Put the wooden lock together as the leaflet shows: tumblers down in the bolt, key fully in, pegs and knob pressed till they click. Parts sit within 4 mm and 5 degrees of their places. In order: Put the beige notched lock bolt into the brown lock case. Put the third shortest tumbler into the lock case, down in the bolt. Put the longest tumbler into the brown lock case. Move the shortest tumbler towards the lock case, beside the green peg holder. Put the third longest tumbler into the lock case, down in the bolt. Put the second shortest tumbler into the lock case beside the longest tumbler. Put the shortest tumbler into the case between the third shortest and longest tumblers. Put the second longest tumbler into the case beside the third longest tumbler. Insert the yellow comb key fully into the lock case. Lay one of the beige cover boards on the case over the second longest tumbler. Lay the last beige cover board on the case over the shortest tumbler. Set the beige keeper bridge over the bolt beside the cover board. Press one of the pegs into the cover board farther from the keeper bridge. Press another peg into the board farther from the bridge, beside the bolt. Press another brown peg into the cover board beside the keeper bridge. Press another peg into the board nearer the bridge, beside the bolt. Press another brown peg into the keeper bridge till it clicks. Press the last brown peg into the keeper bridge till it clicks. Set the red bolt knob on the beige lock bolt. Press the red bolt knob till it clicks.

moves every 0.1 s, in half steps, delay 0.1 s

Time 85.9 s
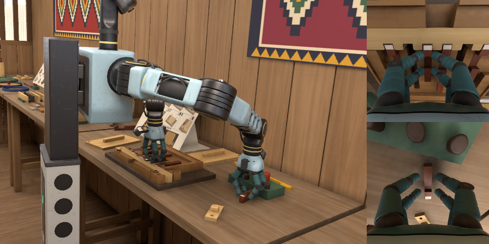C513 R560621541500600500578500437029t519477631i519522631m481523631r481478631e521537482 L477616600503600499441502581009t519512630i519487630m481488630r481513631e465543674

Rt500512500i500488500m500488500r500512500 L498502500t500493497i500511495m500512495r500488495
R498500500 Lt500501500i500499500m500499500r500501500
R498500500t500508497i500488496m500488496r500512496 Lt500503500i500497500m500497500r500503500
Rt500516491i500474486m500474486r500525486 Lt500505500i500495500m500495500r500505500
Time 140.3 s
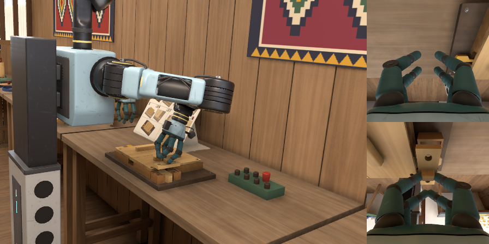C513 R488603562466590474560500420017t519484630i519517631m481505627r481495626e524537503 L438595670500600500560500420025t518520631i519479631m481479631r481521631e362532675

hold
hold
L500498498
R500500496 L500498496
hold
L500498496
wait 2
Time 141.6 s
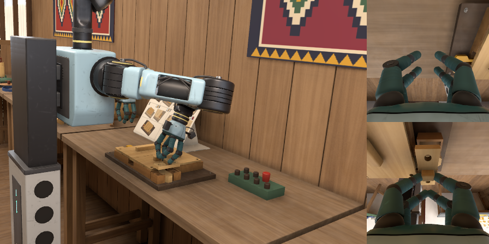C513 R488603562466591475560501420017t518484630i519517631m481505627r481495626e523537502 L439595670500600500560500420025t518520631i519479631m481479631r481521631e363532675

R503522486
R499516490
R492508493
R490504493500498504500
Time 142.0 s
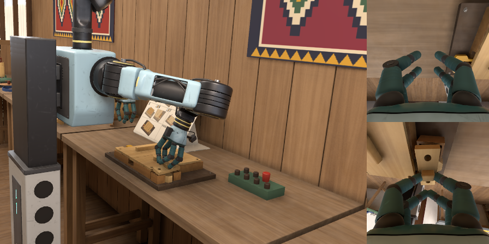C513 R489607560463592488562515423017t518484630i519517631m481505627r481495626e521539493 L439594669500600500560500420025t518520631i519479631m481479631r481521631e363532675

R496504496495498508500
R502504496493498512500
R507502492
R505502492492500501500
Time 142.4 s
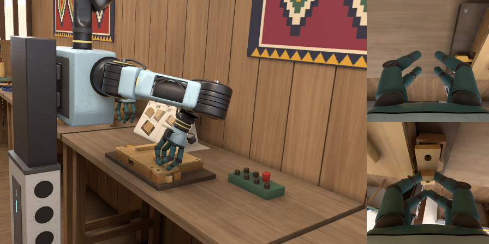C513 R488607560460591487562516423017t518484630i519517631m481505627r481495626e521539493 L439595670500600500560500420025t518520631i519479631m481479631r481521631e363532675

R500502498486500493500
R496504504481500487500
R493506508477500482500
R493504508479500484500
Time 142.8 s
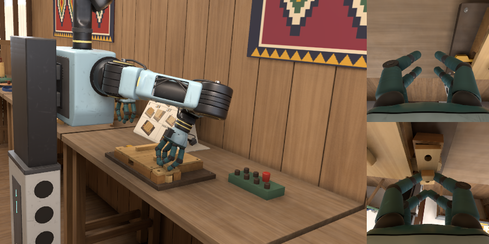C513 R489608560461590481562511422017t518484630i519517631m481505627r481495626e522540496 L438595670500600500560500420025t518520631i519479631m481479631r481521631e363532675

R496504506
hold
hold
hold
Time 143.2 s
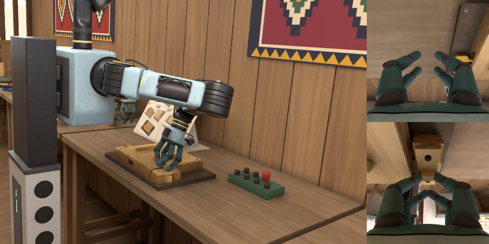C513 R488609561467590473562499422017t518484630i519517631m481505627r481495626e523540503 L439595670500600500560500420025t518520631i519479631m481479631r481521631e363532675

Rt500523489m500477484
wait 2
R500502498t500512496i500478490m500487493r500512493
Rt500501500i500501500m500499500r500499500
Rt500498500i500502500m500502500r500498500
Rt500496500i500504500m500504500r500496500
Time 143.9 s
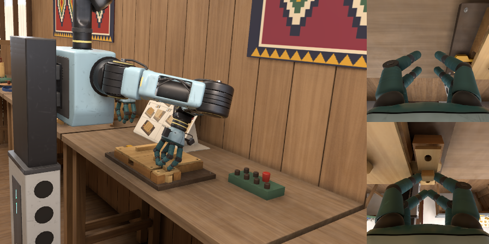C513 R488609561467590473562499422020t518482631i519518631m481506627r481493627e523540503 L439595670500600500560500420025t518520631i519479631m481479631r481521631e363532675

R498502498t500492500i500508500m500513502r500489502
R498498498t500490500i500508500m500515503r500486503
R498478498t500495500i500505500m500514503r500486503
R502460498500502500500m500510502r500490502
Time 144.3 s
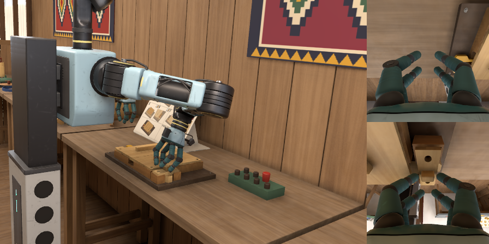C513 R488609561467590473562499422036t518474631i519526631m481517629r481483629e523540503 L439595670500600500560500420025t518520631i519479631m481479631r481521631e363532675

R518456495500512498500
R543464493500528498500m500504501r500496501
R571478489502554496500
R593488485502576494500
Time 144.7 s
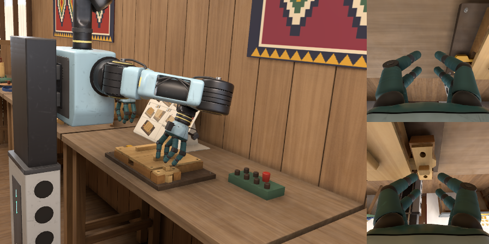C513 R492602560465591476555499416037t518473631i519526631m481525631r481475630e523538500 L439595670500600500560500420025t518520631i519479631m481479631r481521631e363532675

R602496481503594492500
R604500481503602490500
R599502483501608488500
R595502483499610488500
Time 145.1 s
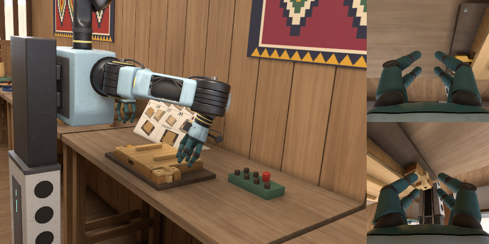C513 R509602558462592497505499400037t518474631i519526631m481526631r481474631e519536487 L439594669500600500560500420025t518520631i519479631m481479631r481521631e363532675

R589502484497610488500
R585502486497612490500
R583502486495612490500
R581502488495612492500
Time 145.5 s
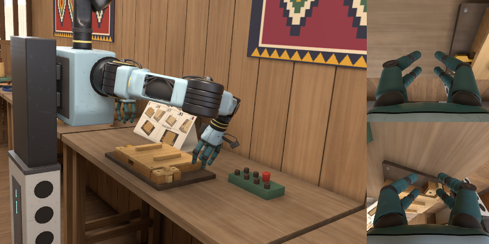C513 R524602557472595517445499416037t518474631i519526631m481526631r481474631e513535478 L439594670500600500560500420025t518520631i519479631m481479631r481521631e363532675

R579502488493612491500
R579502490490612493500e495492492
R579502490490612495500e504494502
R579502492490612495500e507494509
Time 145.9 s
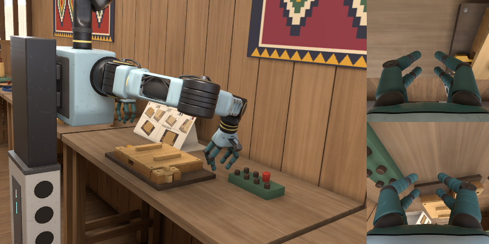C513 R538603555490596524406499466037t518474631i519526631m481526631r481474631e511535474 L439594669500600500560500420025t518520631i519479631m481479631r481521631e363532675

R581502490490612497500e515496519
R583502492490612499500
R585502490490612501500
R589502490490612503500
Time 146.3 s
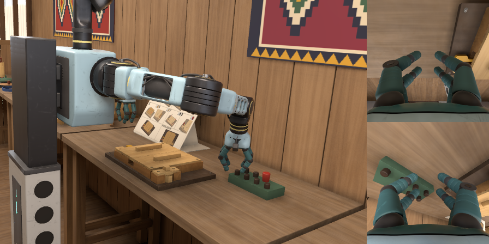C513 R552604553505598520404499528037t518474631i519526631m481526631r481474631e512534476 L439594669500600500560500420025t518520631i519479631m481479631r481521631e363532675

R595502491490610505500
R599504491492608505500
R603504491492602505500
R599504491494590506500
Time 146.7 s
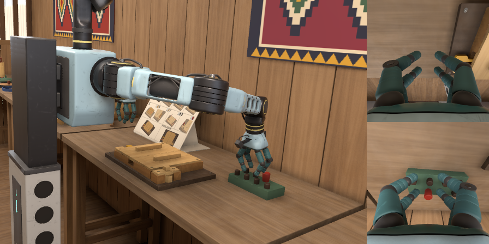C513 R568604552510599509438499579037t518474631i519526631m481526631r481474631e517534484 L439594669500600500560500420025t518520631i519479631m481479631r481521631e363532675

R583502492496570504500
R561500494498548502500
R534500494
hold
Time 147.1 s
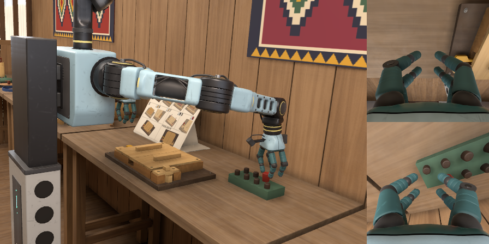C513 R581605550510599503473500596037t518474631i519526631m481526631r481474631e522535495 L439595670500600500560500420025t518520631i519479631m481479631r481521631e362532675

R502498498500504498500
hold
R498498500
hold
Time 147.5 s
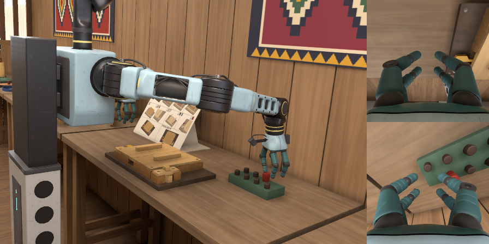C513 R583605550510599503476500597037t518474631i519526631m481526631r481474631e522536496 L439594669500600500560500420025t518520631i519479631m481479631r481521631e362532675

R498508500t500502500i500496499m500496499r500504499
R498522500t500511498i500482495m500481495r500518495
R496534500t500502500i500495499m500495499r500505499
R496540500t500513497i500481494m500481494r500519494
R496540500t500497501i500506502m500507502r500493502
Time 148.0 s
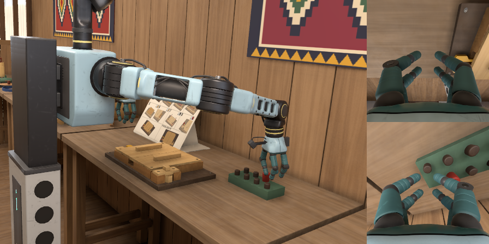C513 R583608550510599503476500597020t518480630i519516629m481515629r481484628e522537497 L439594669500600500560500420025t518520631i519479631m481479631r481521631e362532675

R498534498r500493503
R498524498500500500500t500494502r500489504
Ri500506502
hold
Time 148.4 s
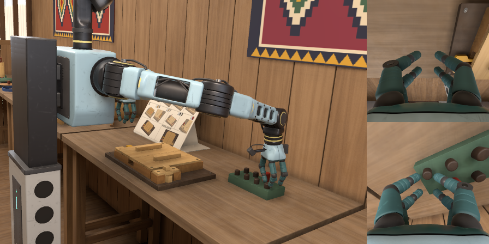C513 R582614550510599503476500597026t518478631i519520630m481520630r481480631e522539498 L439594669500600500560500420025t518520631i519479631m481479631r481521631e362532675

R498500500
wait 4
R498498500
hold
hold
Rt500511500i500489500m500489500r500511500
R496500498t500507498i500488496m500489497r500512496
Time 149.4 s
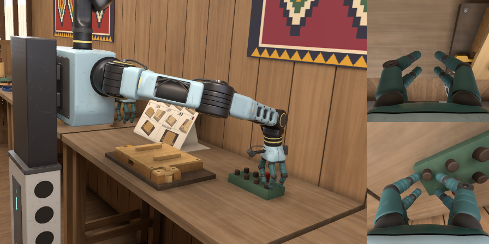C513 R582614550510599503476500597029t518478631i519522631m481522631r481478631e522539499 L439594669500600500560500420025t518520631i519479631m481479631r481521631e362532675

Rt500503500i500496500m500497500r500504500
Rm500496500r500504500
Rt500499501
Ri500501500m500497501
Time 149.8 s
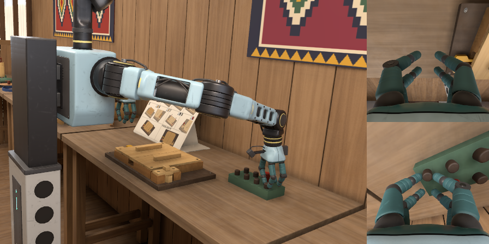C513 R582615550510599503476500597019t518482631i519517631m481514630r481486631e522539498 L439594669500600500560500420025t518520631i519479631m481479631r481521631e362532675

Rt500507498i500490497m500493498r500508497
R498496500t500520491i500472486m500476487r500525486
R498482500t500529484i500459473m500464473r500537473e502488502
R498464500t500529483i500458470m500467473r500533473
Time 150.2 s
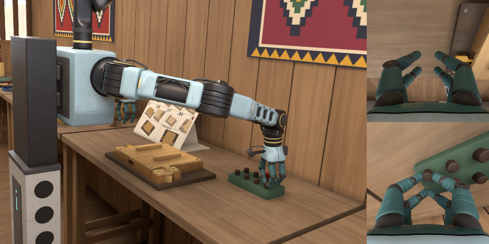C513 R582614550510599503476500597014t518485630i519515630m481506628r481495628e522539498 L439595669500600500560500420025t518520631i519479631m481479631r481521631e362532675

R496442502500498500500t500527485m500468475r500531475
R487428509500496500500r500531475
R465426534500490500500m500468475
R439434562500484500500r500532475
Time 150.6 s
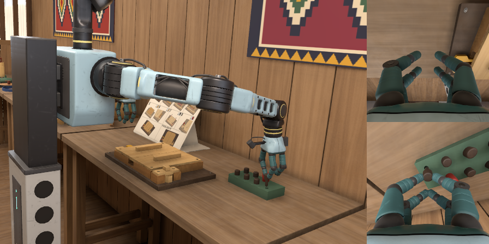C513 R581605551510599503474500597013t518486630i519515630m481505628r481496627e522536497 L439594669500600500560500420025t518520631i519479631m481479631r481521631e362532675

R413450590500476500500
R394466611500470502500
R383478622500464502500e513490545
R379490626500460502500e514492559
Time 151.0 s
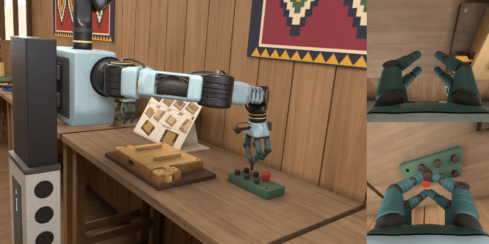C513 R568598566510599504462500592013t518486630i519515630m481505628r481496627e522533498 L439594669500600500560500420025t518520631i519479631m481479631r481521631e363532675

R377496625500456502500e513496571
R377498625500454500500e510498581
R377498625500452500500e507498591
R377498627502450500500e503500600
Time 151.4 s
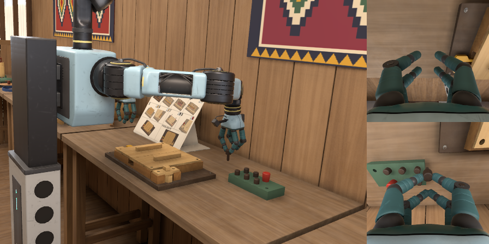C513 R548597587509599506440501580013t518486630i519515630m481505628r481496627e525532508 L439595670500600500560500420025t518520631i519479631m481479631r481521631e363532675

R377500625502450502500e496502608
R377500625502450502500
R377500625502450502500
R377498625502450500500
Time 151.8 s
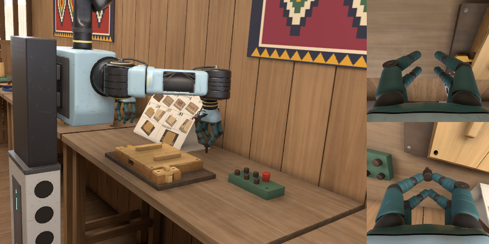C513 R529597608507599508420501561013t518486630i519515630m481505628r481496627e524532525 L439595670500600500560500420025t518520631i519479631m481479631r481521631e363532675

R377498625502452500500
R379500626502454500500
R379500626502458500500
R379500624502462500500
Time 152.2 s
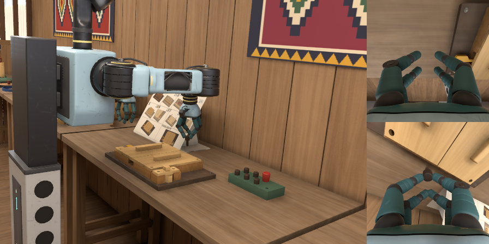C513 R509597629504600509407501537013t518486630i519515630m481505628r481496627e518533546 L439595670500600500560500420025t518520631i519479631m481479631r481521631e363532675

R383502618502466500500
R392504609502472500500
R414508586502480500500
R437510562504486500500t501526486i500458469r500531475
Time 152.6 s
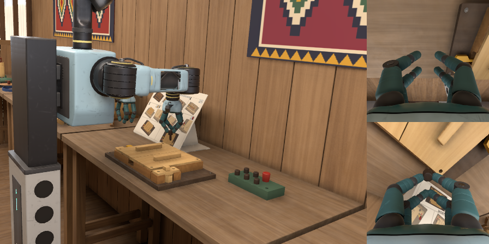C513 R490597648502600509402500519013t518486630i519515630m481505628r481496627e503535566 L438595670500600500560500420025t518520631i519479631m481479631r481521631e363532675

R463512533
R483514515
Rt500524488i500461472m500471478r500529478
Rt500519492i500467480m500477485r500522485
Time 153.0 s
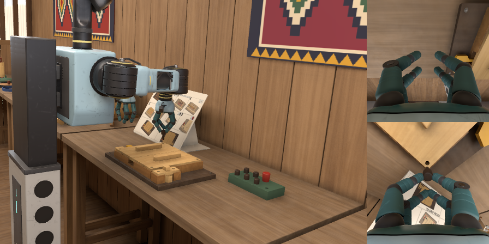C513 R484600655501599510401500515013t519486630i519515630m481505628r481496627e494536573 L439595670500600500560500420025t518520631i519479631m481479631r481521631e363532675

Rt500513496i500475487m500485492r500515492
Rt500511497i500477489m500488494r500512494
Rt500512496
Ri500479490
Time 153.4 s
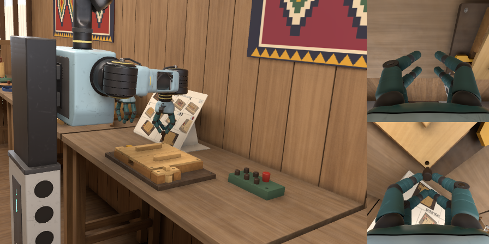C513 R484600655501599510401500515014t519484631i519514630m481506628r481495628e494537573 L439595670500600500560500420025t518520631i519479631m481479631r481521631e363532675

Ri500480491m500488494r500511494
Rt500512495i500481491m500489494
R502498496r500510495
Rt500512496i500482492m500490495
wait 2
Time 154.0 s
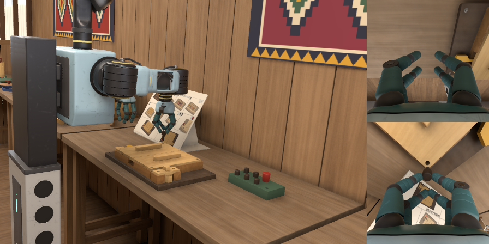C513 R484600655501599511401500515014t519484631i519514630m481506628r481495628e494537573 L439595670500600500560500420025t518520631i519479631m481479631r481521631e363532675

R499504490496500500500
R497508484492500497500
R497512486492500497500
R499514490
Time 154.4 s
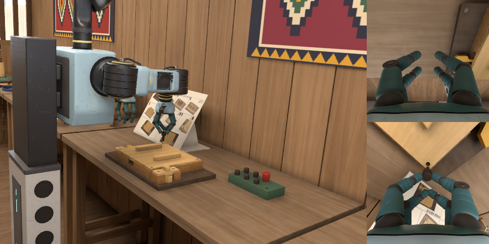C513 R484601654502600509401500515014t519484631i519514630m481506628r481495628e494537573 L439595670500600500560500420025t518520631i519479631m481479631r481521631e363532675

R498516496
R498516496
R500512496
hold
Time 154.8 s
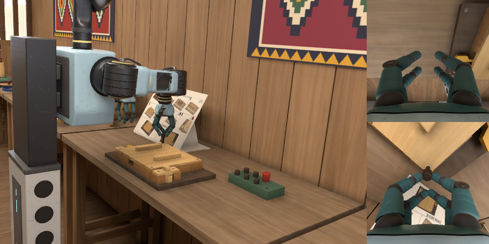C513 R484603653503600507401502515014t519484631i519514630m481506628r481495628e493538574 L439595670500600500560500420025t518520631i519479631m481479631r481521631e363532675

R500502496t500511496i501483492m500491495r500509495
Ri501483492
Ri501483492
Ri501483492m500490495
R500504496
R500514496i501482492r500510495
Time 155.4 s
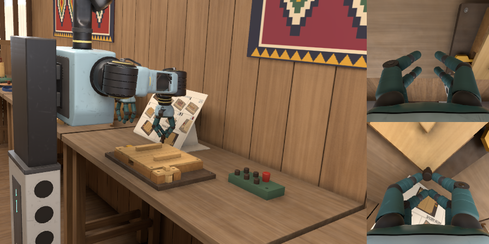C513 R484604653503600507401502515015t519484631i519514630m481507628r481495628e493539574 L439595670500600500560500420025t518520631i519479631m481479631r481521631e363532675

R500520496
R500524496t499513495i501480491m500488494r500512494
R500524496t499516493i501477488m500484491r500515491
R500524498t500518492i501473486m500481489r500518489
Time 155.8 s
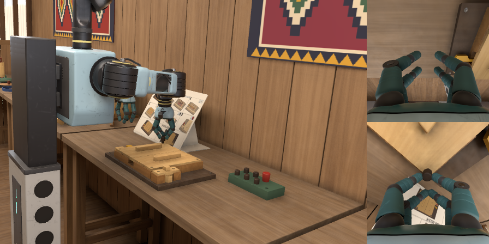C513 R484607653502600506401502515014t519484631i519514630m481507628r481495628e492540574 L438595670500600500560500420025t518520631i519479631m481479631r481521631e363532675

R500526498t500520491i501470482m500477486r500522486
R500528498t500523489i501465478m500473482r500526482
R500524496t500525486i501462473m500470477r500530477
Rt500526486i501462473m500469476
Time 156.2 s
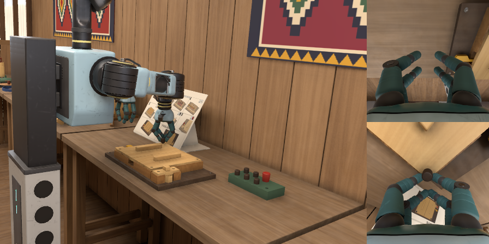C513 R484610653503600506401502515012t518485630i519513630m481506628r481496628e491541574 L438595670500600500560500420025t518520631i519479631m481479631r481521631e363532675

R500508496i501462472r500530476
R500498496t501526486i501461471m500468475r500531475
R500494496i501460471
Ri501460471
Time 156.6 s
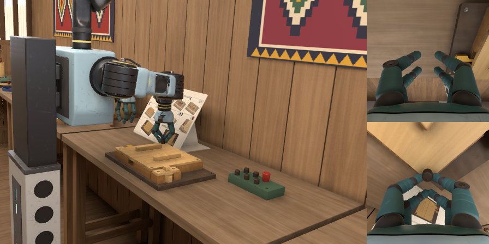C513 R484611653503600506401502515012t518486630i519513629m481506628r481496628e491542574 L438595670500600500560500420025t518520631i519479631m481479631r481521631e363532675

Ri501460471
hold
hold
R500496494t500514494i501477488m500482489r500517489
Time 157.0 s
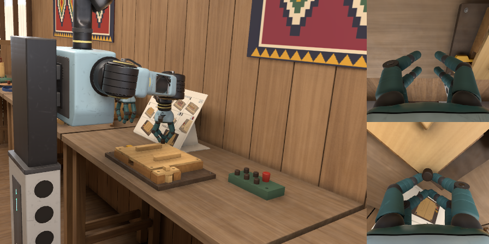C513 R484610653502600507401502515012t518486630i519513630m481506628r481496628e491542574 L439595670500600500560500420025t518520631i519479631m481479631r481521631e363532675

R500498494t500501500i500500499m500499500r500499500
Rt500498500i500502500m500502500r500498500
Rt500496500i500504500m500504500r500496500
Rt500491500i500507500m500512501r500488501
Rt500490501i500509501m500513502r500486502
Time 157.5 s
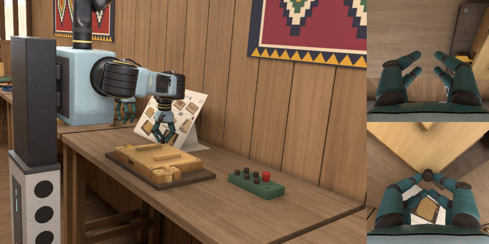C513 R484610653503600507401502515019t518482630i519518630m481509628r481492628e492542574 L439595670500600500560500420025t518520631i519479631m481479631r481521631e363532675

Rt500495501i500507501m500512502r500487502
R498494498i500503501m500508502r500491502
R498478498m500505501
R500460494r500497501
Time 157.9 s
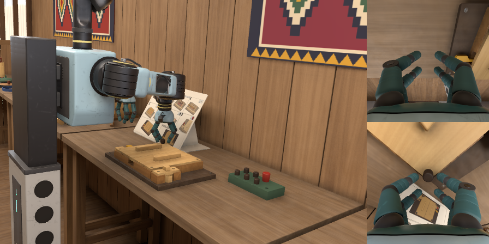C513 R484610653503600507401502515033t518476631i519525631m481522631r481479630e492542574 L439595670500600500560500420025t518520631i519479631m481479631r481521631e363532675

R513454481500498500500
R531462464500496500500m500501500
R558476440500492500500r500499500
R584486416500490502500
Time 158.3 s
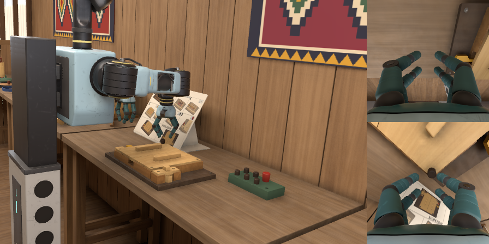C513 R487604650503600507401502513032t518476631i519524631m481523631r481477631e496538572 L438595670500600500560500420025t518520631i519479631m481479631r481521631e363532675

R604494395500486502500
R613498384502482502500
R617502378502480500500
R617502378500478500500
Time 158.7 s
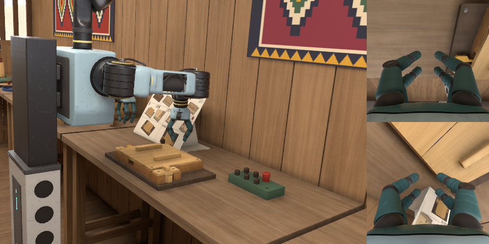C513 R503603634502600508400501505032t518476631i519524631m481524631r481476631e511537557 L439595670500600500560500420025t518520631i519479631m481479631r481521631e363532675

R619504376500478500500
R619504378500478502500
R619504376500478502500
R619504376500478502500e522496389
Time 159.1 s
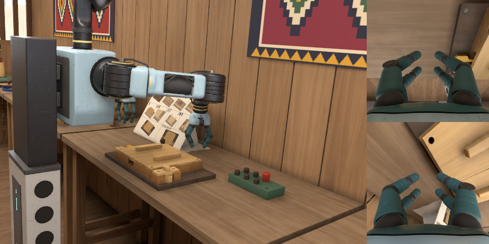C513 R523603615500600510400501493032t518476631i519524631m481524631r481476631e522536536 L439595670500600500560500420025t518520631i519479631m481479631r481521631e362532675

R619504376500478500500e513496397
R617504380500480500500e507496408
R608504388500484500500e502500422
R598504399500486500500e498502438
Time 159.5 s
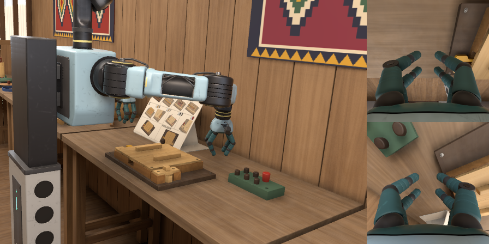C513 R542604595498599510402500481032t518476631i519524631m481524631r481476631e525536518 L439595670500600500560500420025t518520631i519479631m481479631r481521631e362532675

R576502421e497502456
R552502444500494500500e498500472
R528500468
hold
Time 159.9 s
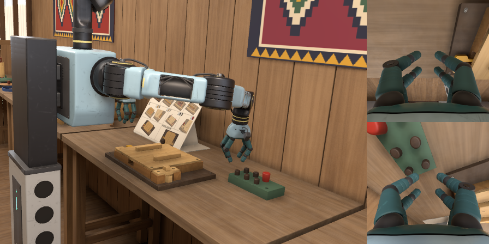C513 R555605583497599511403500476032t518476631i519524631m481524631r481476631e525536509 L439595669500600500560500420025t518520631i519479631m481479631r481521631e362532675

hold
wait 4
R498500500
R496500502
hold
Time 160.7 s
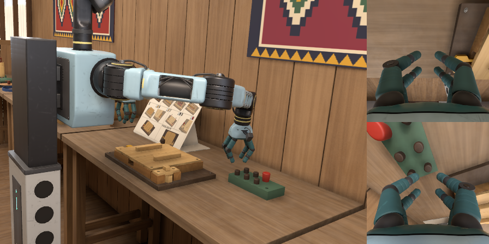C513 R556605582497599510403500475032t518476631i519524631m481524631r481476631e524536508 L439595670500600500560500420025t518520631i519479631m481479631r481521631e362533675

hold
hold
hold
R498514498t500502499i500496499m500496499r500504499
R500528498t500506499i500490498m500491498r500509498
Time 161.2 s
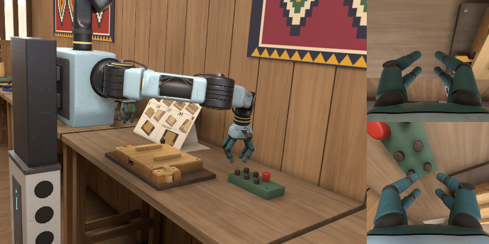C513 R555605582497599510403500475032t518476631i519524631m481524631r481476631e524536508 L439595670500600500560500420025t518520631i519479631m481479631r481521631e362533675

R500540498t500502499i500496499m500496499r500504499
R500542498t500505499i500492498m500492498r500508498
R498538498t500498501i500504501m500504501r500496501
R498530498
